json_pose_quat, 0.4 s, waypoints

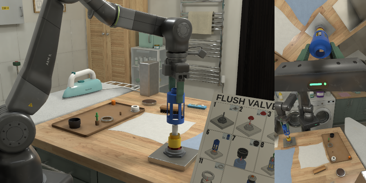R 400 -399 1088, 0 0 -100, -81 -58 0, 59. Base. Camera -639 -662 1395, 90 35 -26, 36 -93 -1
{"arm": {"position": [0.400, -0.399, 1.088], "rotation": [0.000, -0.890, 0.456, 0.002], "gripper": 0.059}, "base": [0.000, 0.000, 0.000]}

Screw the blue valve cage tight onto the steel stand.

{"arm": {"position": [0.400, -0.398, 1.040], "gripper": 0.055}}
